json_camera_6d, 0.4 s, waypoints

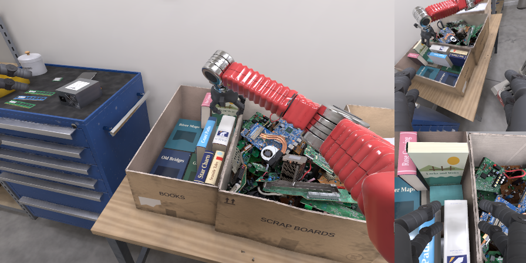R 122 -89 810, 26 39 88, 94 8 -32, 55, tips 18 -36 147, 18 36 147, -18 36 147, -18 -36 147. L -318 -36 354, 77 27 58, 14 81 -57, 126, tips 18 74 147, 18 -74 147, -18 -74 147, -18 74 147. Camera 687, 0 -80 -60
{"right": {"position": [0.122, -0.089, 0.810], "rotation": [0.197, -0.917, 0.347, 0.945, 0.082, -0.318], "gripper": 0.055, "thumb": [0.018, -0.036, 0.147], "index": [0.018, 0.036, 0.147], "middle": [-0.018, 0.036, 0.147], "ring": [-0.018, -0.036, 0.147]}, "left": {"position": [-0.318, -0.036, 0.354], "rotation": [0.626, -0.521, -0.581, 0.144, 0.809, -0.570], "gripper": 0.126, "thumb": [0.018, 0.074, 0.147], "index": [0.018, -0.074, 0.147], "middle": [-0.018, -0.074, 0.147], "ring": [-0.018, 0.074, 0.147]}}

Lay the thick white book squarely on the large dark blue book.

{"right": {"position": [0.121, -0.067, 0.851], "rotation": [0.189, -0.898, 0.396, 0.942, 0.051, -0.333], "gripper": 0.056, "thumb": [0.018, -0.036, 0.147], "index": [0.018, 0.036, 0.147], "middle": [-0.018, 0.036, 0.147], "ring": [-0.018, -0.036, 0.147]}, "left": {"position": [-0.318, -0.037, 0.354], "rotation": [0.626, -0.520, -0.581, 0.143, 0.809, -0.570], "gripper": 0.126, "thumb": [0.018, 0.074, 0.147], "index": [0.018, -0.074, 0.147], "middle": [-0.018, -0.074, 0.147], "ring": [-0.018, 0.074, 0.147]}}
